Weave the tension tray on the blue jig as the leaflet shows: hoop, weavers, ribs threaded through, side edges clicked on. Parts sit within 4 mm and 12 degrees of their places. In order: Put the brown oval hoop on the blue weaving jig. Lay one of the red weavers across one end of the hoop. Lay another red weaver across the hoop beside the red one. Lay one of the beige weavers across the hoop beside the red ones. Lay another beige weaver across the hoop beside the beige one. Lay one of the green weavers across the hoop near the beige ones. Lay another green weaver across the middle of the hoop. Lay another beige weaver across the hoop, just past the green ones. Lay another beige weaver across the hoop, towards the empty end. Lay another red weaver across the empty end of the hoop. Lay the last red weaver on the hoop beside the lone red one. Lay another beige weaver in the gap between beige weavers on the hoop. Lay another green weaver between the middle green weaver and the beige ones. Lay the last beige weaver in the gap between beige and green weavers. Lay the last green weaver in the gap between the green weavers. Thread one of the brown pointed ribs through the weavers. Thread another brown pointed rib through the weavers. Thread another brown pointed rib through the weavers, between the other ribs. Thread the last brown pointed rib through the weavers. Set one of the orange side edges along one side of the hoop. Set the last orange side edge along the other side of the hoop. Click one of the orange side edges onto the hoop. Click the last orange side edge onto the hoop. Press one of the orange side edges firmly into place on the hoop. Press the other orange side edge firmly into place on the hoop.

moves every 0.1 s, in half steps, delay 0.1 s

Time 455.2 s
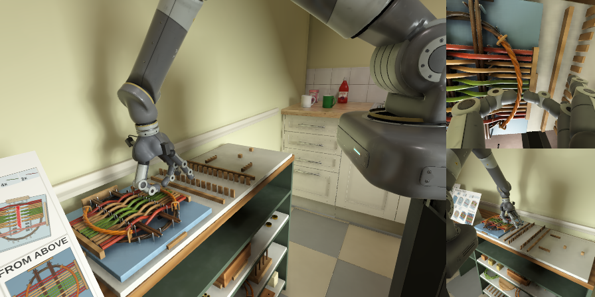C518 R452580413506599509555489583012t500480658i530601674m500516660r470600675e511441378

R492472469506488501500i500515489r500515489
R490486448507482503500i500511491r500514489
R488498432508476504500i500507494r500511492e510486459
R485500424509474506500e509488454
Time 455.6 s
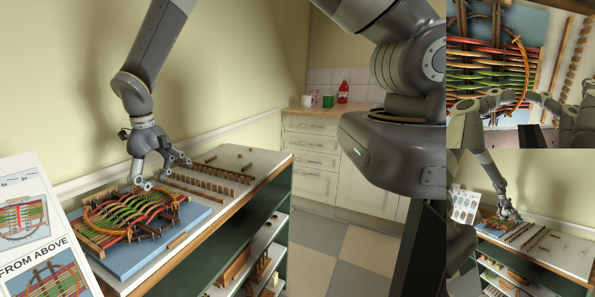C518 R451574406504599513549487586015t500479658i530620661m500518661r470618662e514436372

R485500420510472507500
R483500418510470507500t500501500r500501499
R483500418507472507500
R483500421507472507500
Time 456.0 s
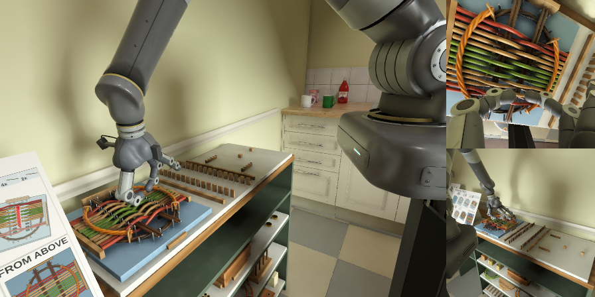C518 R447574389495598520529482594015t500479658i530624657m500518661r470624657e516434360

R483500421507472510500
R484500420507474510500
R487506431506476508500
R489514444505480507500
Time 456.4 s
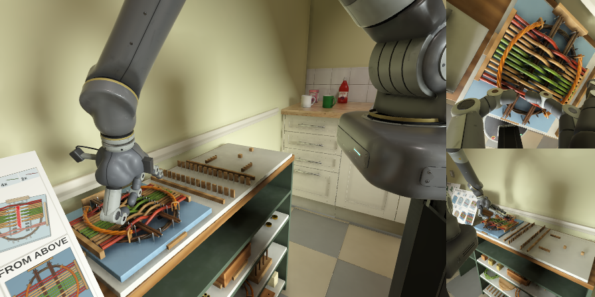C518 R443574371485596523511478597015t500480658i530624657m500518661r470624657e519433348

R494526467502488503500
R499534488
R500534500
R498524501
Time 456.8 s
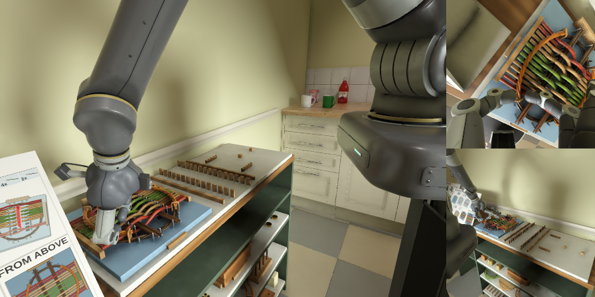C518 R441579363480595524501476597015t500480658i530624657m500518661r470624657e517437342

R500512500
hold
hold
hold
R500500500
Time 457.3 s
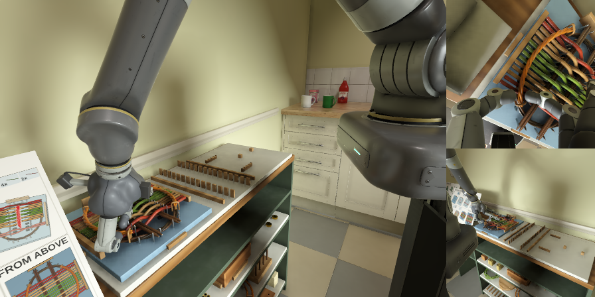C518 R441583363480595524501476597015t500480658i530624657m500518661r470624657e516439342

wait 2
Rt500505500m500494500
hold
Rt500505500m500494500
Rt500504500m500494500
Rt500504500m500499500
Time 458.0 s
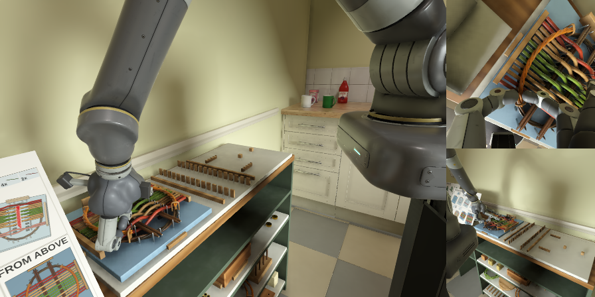C518 R441583363480595524502476597005t500484658i530624657m500513661r470624657e516439342

Rt500504500m500500499
Rt500501498m500495497r500499501
Rt500503497i500495505m500489494r500494505
Rt500506495i500493506m500484491r500493506
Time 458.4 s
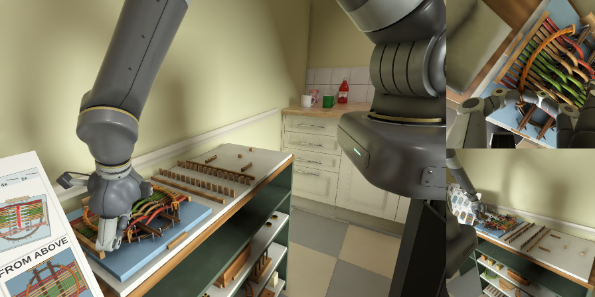C518 R441583363480595524501476597003t500486658i530624657m500513661r470624657e516439342

R500496500i500493506r500492506
R502494499t500508495i500492506r500492506
R500492500500500503500i500492506m500485491r500492506
R500494500i500492506r500492505
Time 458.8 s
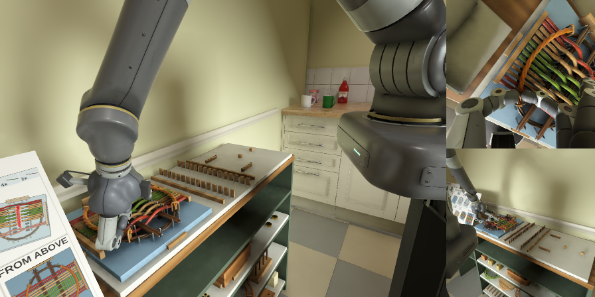C518 R441582363479595524501476597003t500486658i530615665m500512661r470614665e516438342

R500496500500500500500i500492505r500492505
Ri500493505r500492505
Ri500495503r500492505
Ri500496502r500492504
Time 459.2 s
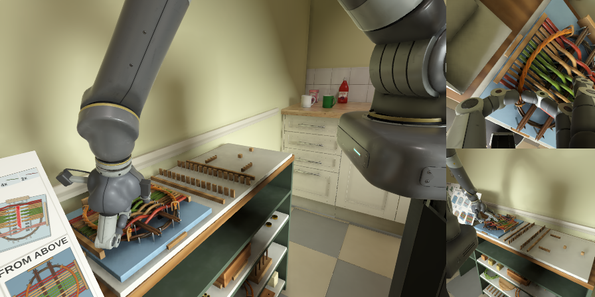C518 R441581363479595523501476597003t500486658i530606671m500512661r470605671e517438342

Ri500500499r500493504
Ri500498501r500494503
Ri500496502
hold
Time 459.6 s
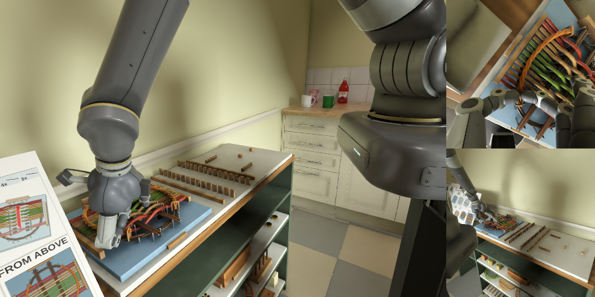C518 R441581363479595523501476597003t500486658i530603673m500512661r470596676e517438342

R503502500t500504498i500499501m500492496r500500499
R503508500t500499500i500503498m500499500r500502499
R500508500t500498500m500502500
Rt500497500m500503500
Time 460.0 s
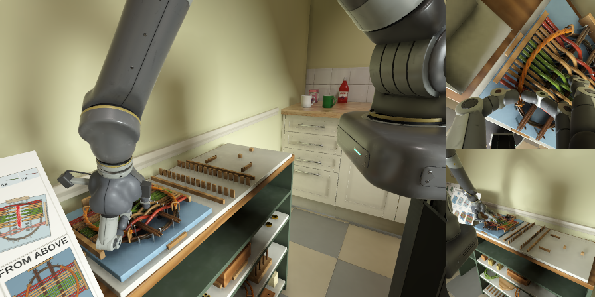C518 R441582364479595523501476597003t500485658i530602673m500511661r470596675e516438342

R500494500t500496500m500505500
R500480500t500492500i500507496m500509500r500507496
R500464500t500485500i500513491m500515499r500516491
R501450502t500481502i500515489m500521503r500519488
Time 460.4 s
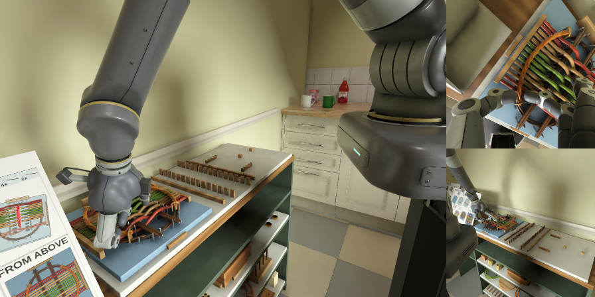C518 R441580363479595523501476597016t500479658i530607670m500518661r470601673e517437342

R504444509498490497500t500481511i500513490m500525516r500517488e525460539
R511446526495476493500t500476517m500518515r500512491e524456574
R513454542493464490500i500505496m500514511r500508494e523460587
R517462547491456487500i500504497r500504496e520468586
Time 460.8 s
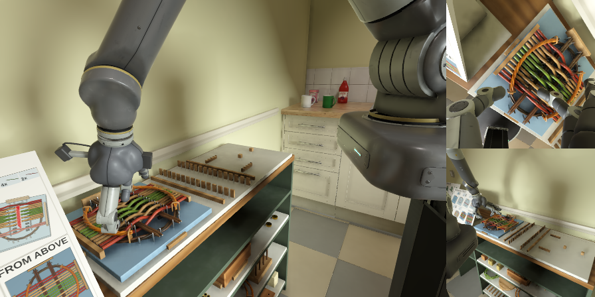C518 R443568367479596519489478597068t500454671i530621660m500545675r470622659e523429350

R517464547490452485500m500504502
R518464549491452484500r500502498
R517464552493452483500r500503497
R516464550493450483500r500503497
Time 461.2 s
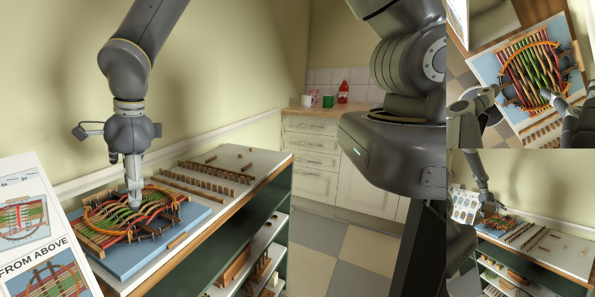C518 R446561376484598508457486589081t500446676i530625657m500551678r470620661e527423369

R517466547496452484500r500505496
R515468546498456484500r500505496
R514474537500464486500
R509482526500474490500
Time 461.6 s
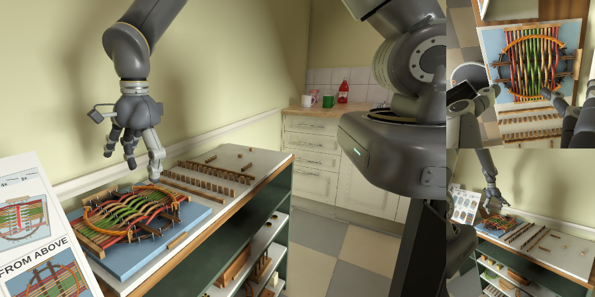C518 R451553387496600500424496565080t500447676i530625657m500551678r470623658e531422382

R504488516500484493500
hold
R501500502
R500500500500500500500
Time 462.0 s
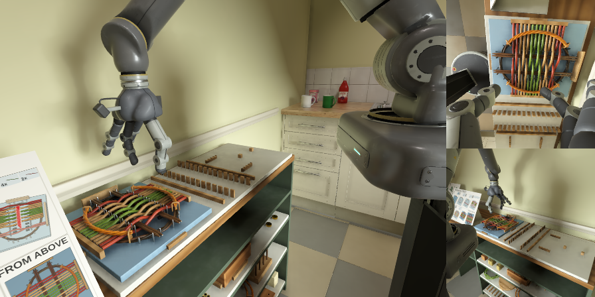C518 R452550390500600500418500557080t500447676i530625657m500551678r470625657e531422384

R500500500
hold
hold
hold
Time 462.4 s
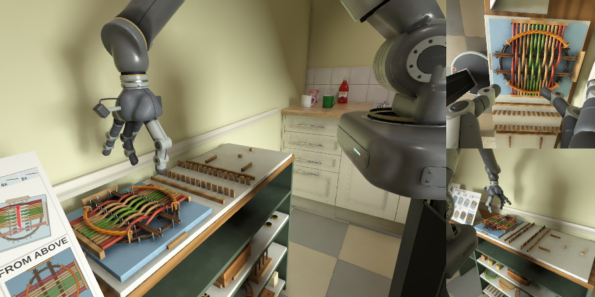C518 R452550390500600500418500557080t500447676i530625657m500551678r470625657e531422384

hold
hold
hold
hold
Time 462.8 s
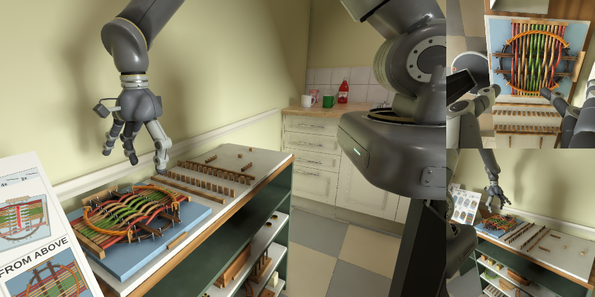C518 R452550390500600500418500557080t500447676i530625657m500551678r470625657e531422384

done
